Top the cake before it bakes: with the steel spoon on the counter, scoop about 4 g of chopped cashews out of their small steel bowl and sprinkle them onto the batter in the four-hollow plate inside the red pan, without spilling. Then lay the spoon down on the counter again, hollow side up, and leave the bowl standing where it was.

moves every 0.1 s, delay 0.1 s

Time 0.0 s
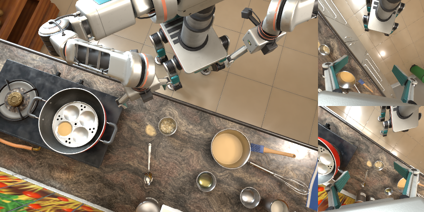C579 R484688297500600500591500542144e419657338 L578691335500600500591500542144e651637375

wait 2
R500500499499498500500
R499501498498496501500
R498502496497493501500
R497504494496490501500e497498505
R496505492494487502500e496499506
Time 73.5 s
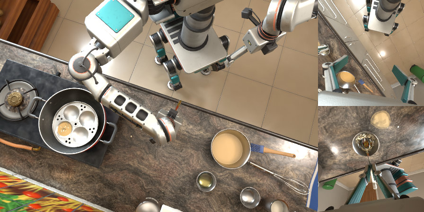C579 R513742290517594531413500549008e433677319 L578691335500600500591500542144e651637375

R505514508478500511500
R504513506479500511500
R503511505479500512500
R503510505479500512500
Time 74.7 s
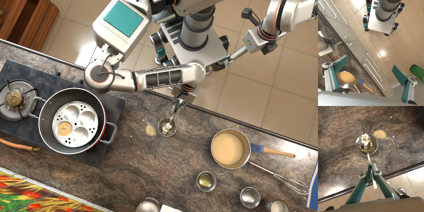C579 R517751296478589459413501549008e452670308 L578691335500600500591500542144e651637375

R502487504513500494500
R501485503519500490500
R501484501522500489500
R501484499521501488500
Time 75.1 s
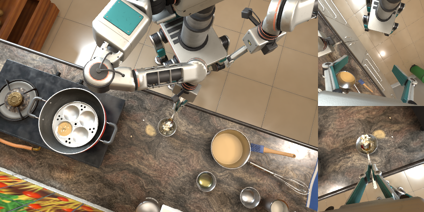C579 R518747298484594471413500549008e444670312 L578691335500600500591500542144e652637375

R504486497511506493500
R508489496501512499500
R511492494492516506500
R512494493488517509500
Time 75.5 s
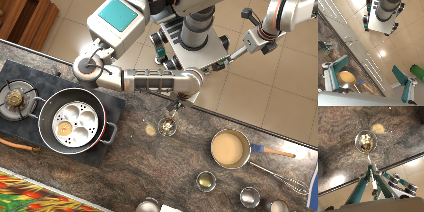C579 R519742297489598483417500556008e444669312 L578691335500600500591500542144e651637375

R509497492487516510500
R507498492488513509500
R504499495492508507500
hold
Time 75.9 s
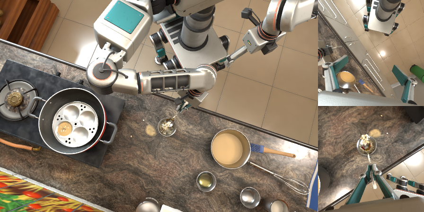C579 R522741294475593474428500570008e457666307 L578691335500600500591500542144e651637375

hold
hold
R500500500
hold
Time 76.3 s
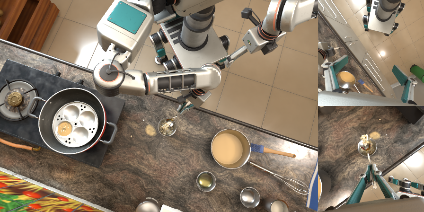C579 R522741294472592472429500571008e458665306 L578691335500600500591500542144e651637375

hold
hold
R500486497500504500500
R500471493500507499500
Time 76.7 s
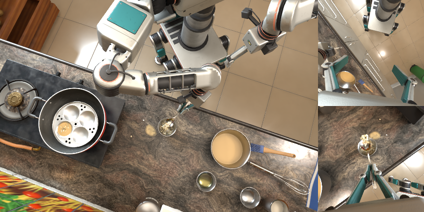C579 R522741294472592472429500571008e458665306 L578691335500600500591500542144e652637375

R501451488501512499500
R500440486501515499500
R498432484501517499500
R496430482501518498500
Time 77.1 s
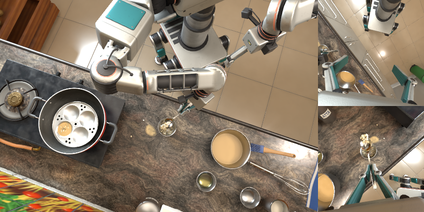C579 R522725290470592477440500580008e458656308 L578691335500600500591500542144e651637375

R492432480501520498500
R488438477501522498500
R485454475501524499500
R481470473501525499500
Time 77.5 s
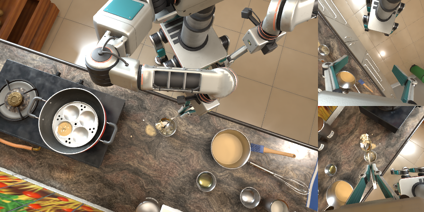C579 R519704283468594486460500592008e458645312 L578691335500600500591500542144e651637375

R476485472501525499500
R470493471500525499500
R464498472500526499500
R460499472499526499500
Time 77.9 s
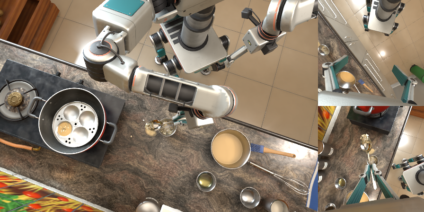C579 R511698274467594497488499599008e456644313 L578691335500600500591500542144e651637375

R455499473499525499500
R451500473499525499500
R447500474499525499500
R443500475500525499500
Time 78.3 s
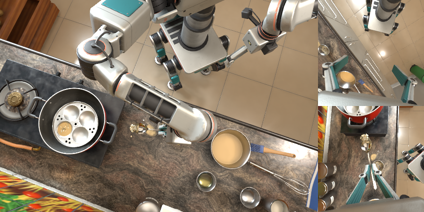C579 R496698265469595506517499599008e451646315 L578691335500600500591500542144e652637375

R440500476499525500500
R437500477499525500500
R435500479499525499500
R432501479499525499500
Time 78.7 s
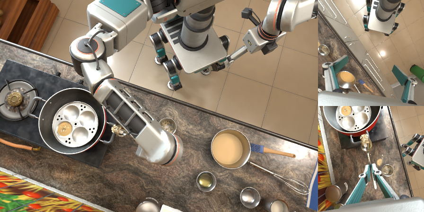C579 R476698258473595514545499589008e445648317 L578691335500600500591500542144e652637375

R431500480498525499500
R430500482497525499500
R430499484496524497500
R431499487494523496500
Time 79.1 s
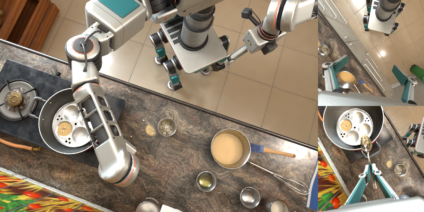C579 R453698252481596519569499572008e442650319 L578691335500600500591500542144e652637375

R434498490491522494500
R438498494488520492500
R443497497485518491500
R449497499484515491500
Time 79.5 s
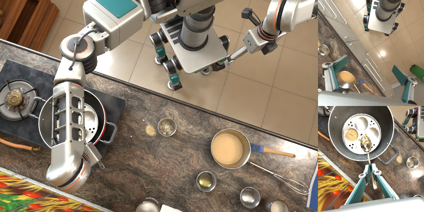C579 R431697249493599513585499553008e434654323 L578691335500600500591500542144e652637375

R465498500488510494500
R482499500
R495499500498502500500
hold
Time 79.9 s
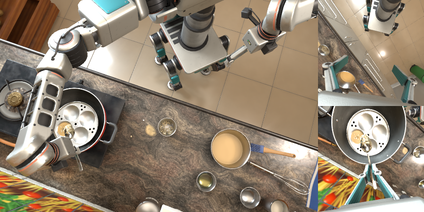C579 R420697249501600500590499543008e427657329 L578691335500600500591500542144e652637375

hold
hold
R500500500
R493500500497502499500
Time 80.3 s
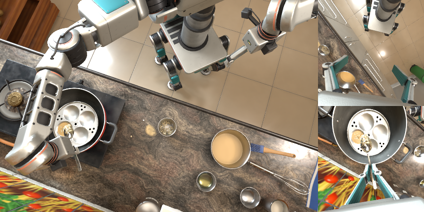C579 R420697249500600500590500543008e427657329 L578691335500600500591500542144e651637375

R480499501491507496500
R468499503485512494500
R462499505482515493500
R465499507481514493500
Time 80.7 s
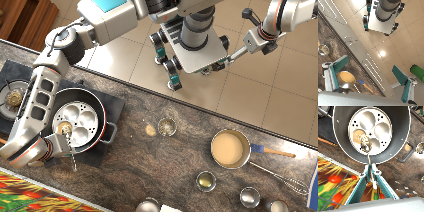C579 R414696250504599490594500535008e419663336 L578691335500600500591500542144e652637375

R472499509479512493500
R480497511478508493500
R488495513476504493500
R493493514476502493500
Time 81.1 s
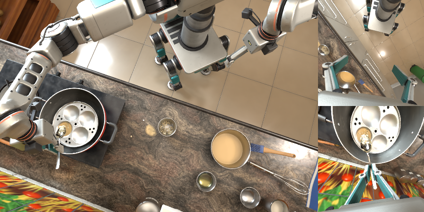C579 R405696253508594466597500523008e409679350 L578691335500600500591500542144e652637375

R496492515476500494500e485550542
R496491516476500494500e490550542
R496490517476500494500e493547544
R495490519475500493500e497547542
